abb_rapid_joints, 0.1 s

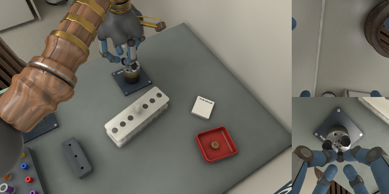R joints 41 85 -83 115 89 -98 -141, 601 -124 131, 0 0 -100, -82 -57 0, 23, tips 0 -21 179, 21 0 179, 0 21 179, -21 0 179. L joints -103 -66 104 136 82 -116 144, 468 357 108, 1 -1 -100, 0 -100 1, 195, tips 0 110 179, 110 0 179, 0 -110 179, -110 0 179. Torso joints 258. Base. Camera 688 -595 688, -1 50 -86, 100 6 2
T_ROB_R: MoveAbsJ [41.4,85.4,-82.8,115.4,88.7,-98.5,-140.9], vmax, fine, tool0;
T_ROB_R: g_MoveTo 22.9;
T_ROB_R: Set_thumb [0.0,-21.5,178.5];
T_ROB_R: Set_index [21.2,-0.1,178.8];
T_ROB_R: Set_middle [0.3,21.1,178.6];
T_ROB_R: Set_ring [-21.4,-0.1,179.0];
T_ROB_L: MoveAbsJ [-102.5,-66.3,103.9,136.2,82.2,-115.5,144.0], vmax, fine, tool0;
T_ROB_L: g_MoveTo 195.4;
T_ROB_L: Set_thumb [0.0,109.8,178.8];
T_ROB_L: Set_index [109.8,0.0,178.8];
T_ROB_L: Set_middle [0.0,-109.8,178.8];
T_ROB_L: Set_ring [-109.8,0.0,178.8];
Set_torso [258.3];
Set_base [0.0,0.0,0.0];

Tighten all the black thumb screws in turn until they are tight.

T_ROB_R: MoveAbsJ [41.5,85.3,-83.4,115.8,88.0,-97.9,-161.0], vmax, fine, tool0;
T_ROB_R: g_MoveTo 23.2;
T_ROB_R: Set_index [20.9,0.0,178.3];
T_ROB_R: Set_middle [0.0,21.2,178.4];
T_ROB_R: Set_ring [-20.9,-0.2,178.8];
T_ROB_L: MoveAbsJ [-102.5,-66.2,103.7,136.2,82.0,-115.4,143.9], vmax, fine, tool0;
Set_torso [259.8];
